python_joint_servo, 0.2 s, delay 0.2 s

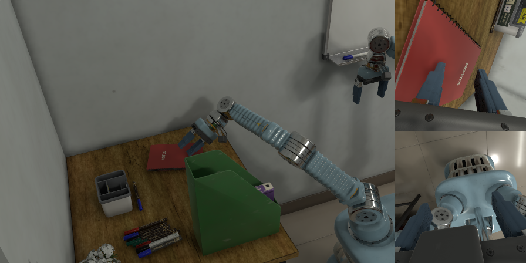R joints -59 23 1 60 -11 114 56, 308 59 176, 0 0 -100, 0 -100 0, 94. L joints 62 23 48 68 -92 76 -8, 439 741 49, -6 83 -55, -4 55 83, 46. Torso joints 218. Camera -791 996 1037, 78 -20 -59, -30 -95 -8
right.servo_j([-1.026, 0.410, 0.011, 1.043, -0.196, 1.987, 0.986])
right.gripper.move(0.094)
left.servo_j([1.086, 0.409, 0.836, 1.180, -1.602, 1.335, -0.143])
left.gripper.move(0.046)
torso.move(0.218)

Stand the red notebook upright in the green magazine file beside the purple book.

right.servo_j([-1.027, 0.415, 0.011, 1.034, -0.196, 1.992, 0.985])
left.servo_j([1.156, 0.294, 0.862, 1.389, -1.550, 1.318, -0.026])
torso.move(0.217)
